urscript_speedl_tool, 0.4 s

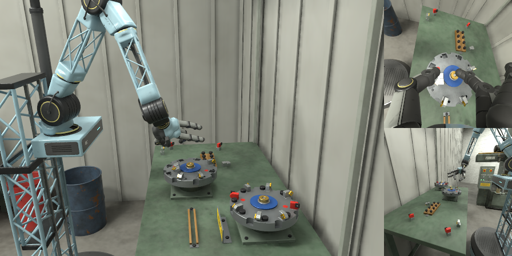R -93 495 1341, 19 70 69, 97 -25 -1, 36, tips 0 -31 175, 30 124 157, 0 28 178, -30 123 158. Base. Camera 1595, -1 31 95, 100 3 0

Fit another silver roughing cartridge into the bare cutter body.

speedl(in_tool([-0.099, -0.025, 0.110, 0.23, 0.19, -0.24]), a=5)
rq_move(195)
set_thumb([0.000, 0.000, 0.000])
set_index([0.000, 0.000, 0.000])
set_middle([0.000, 0.000, 0.000])
set_ring([0.000, 0.000, 0.000])
set_base([0.000, 0.000, 0.000])
